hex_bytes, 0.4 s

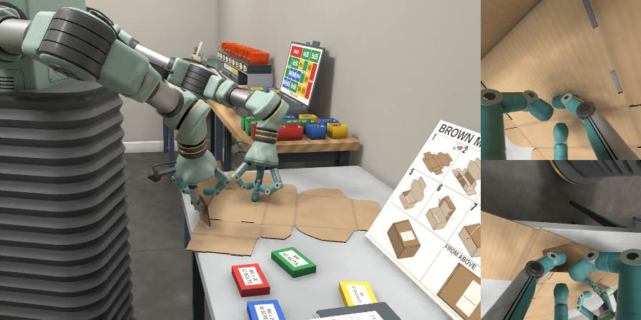R -82 419 1025, 8 94 33, 13 -34 93, 10, tips 0 0 147, 17 10 108, -16 10 108. L 48 468 1199, -16 96 -23, 12 25 96, 13, tips 0 -6 142, 17 -10 109, -16 -9 108. Base. Camera 478, 1 29 96, 100 -2 0

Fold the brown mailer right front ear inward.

77AA56879800800800EE3800800800800800800800800800800800800800800800C3F800800800800800800800800800800800800
